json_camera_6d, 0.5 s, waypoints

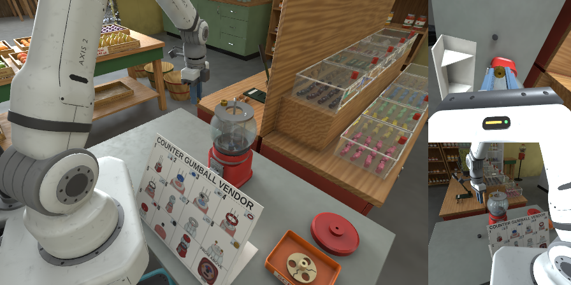R -64 -157 830, -2 77 63, 43 -56 71, 23. Base. Camera 722, 2 -78 -63
{"arm": {"position": [-0.064, -0.157, 0.830], "rotation": [-0.902, -0.290, 0.319, 0.430, -0.564, 0.705], "gripper": 0.023}, "base": [0.000, 0.000, 0.000]}

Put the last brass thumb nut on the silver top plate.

{"arm": {"position": [0.053, -0.134, 0.725], "rotation": [-0.983, 0.098, -0.157, -0.183, -0.620, 0.763], "gripper": 0.000}, "base": [0.000, 0.000, 0.000]}
